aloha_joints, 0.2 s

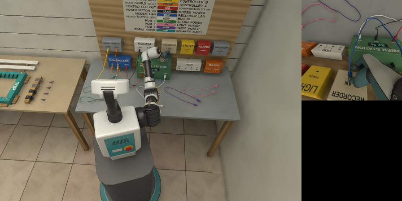R joints 51 13 66 -22 -80 -134, 649 -496 1097, 58 -81 -9, 3 13 -99, 1, tips 11 34 124, 17 56 126, 7 45 63, -10 43 56, -22 42 51. Torso joints 373. Base. Camera -547 -23 2168, 58 -16 -80, -25 -97 1
[0.898, 0.229, 1.160, -0.387, -1.392, -2.334, 0.01, 0.011, 0.034, 0.124, 0.017, 0.056, 0.126, 0.007, 0.045, 0.063, -0.010, 0.043, 0.056, -0.022, 0.042, 0.051, 0.373, 0.000, 0.000, 0.000]

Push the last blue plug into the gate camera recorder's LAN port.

[0.908, 0.230, 1.137, -0.387, -1.376, -2.332, 0.00, 0.012, 0.050, 0.119, 0.019, 0.040, 0.120, 0.007, 0.045, 0.063, -0.011, 0.043, 0.056, -0.022, 0.042, 0.052, 0.373, 0.000, 0.000, 0.000]
